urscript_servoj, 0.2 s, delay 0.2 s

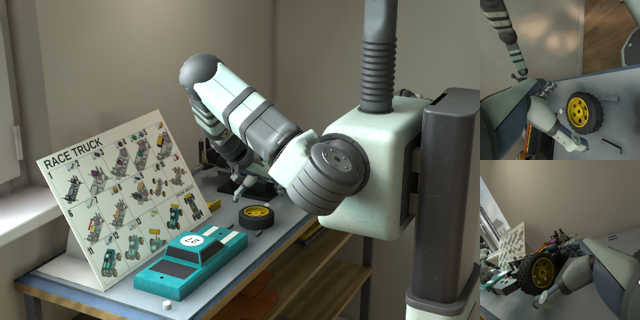R joints 149 105 2 67 -19 -79 -28, 374 -470 89, 4 98 -17, 98 -1 17, 81, tips 12 -16 100, 17 96 100, 3 95 102, -11 96 99. L joints 124 -2 44 102 -5 -24 -104, 377 -126 87, 21 -16 -97, 62 78 1, 81, tips 13 19 98, 18 -98 98, 3 -99 100, -11 -99 96. Torso joints 676. Base. Camera -377 1283 772, 46 -82 -35, -87 -49 -1
servoj([2.5982, 1.8366, 0.0361, 1.1699, -0.3281, -1.3705, -0.4817]) # right
rq_move(0) # right
set_thumb([0.012, -0.016, 0.100]) # right
set_index([0.017, 0.096, 0.100]) # right
set_middle([0.003, 0.095, 0.102]) # right
set_ring([-0.011, 0.096, 0.099]) # right
servoj([2.1616, -0.0435, 0.7719, 1.7722, -0.0854, -0.4144, -1.8106]) # left
rq_move(0) # left
set_thumb([0.013, 0.019, 0.098]) # left
set_index([0.018, -0.098, 0.098]) # left
set_middle([0.003, -0.099, 0.100]) # left
set_ring([-0.011, -0.099, 0.096]) # left
set_torso([0.676])
set_base([0.000, 0.000, 0.0000])

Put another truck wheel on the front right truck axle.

servoj([2.5949, 1.8365, 0.0388, 1.1712, -0.3300, -1.3700, -0.4807]) # right
set_middle([0.003, 0.096, 0.102]) # right
servoj([2.0485, -0.1025, 0.7232, 1.6889, -0.1066, -0.3746, -1.8586]) # left
set_thumb([0.013, 0.020, 0.098]) # left
set_index([0.017, -0.098, 0.099]) # left
set_base([0.000, 0.000, -0.0002])
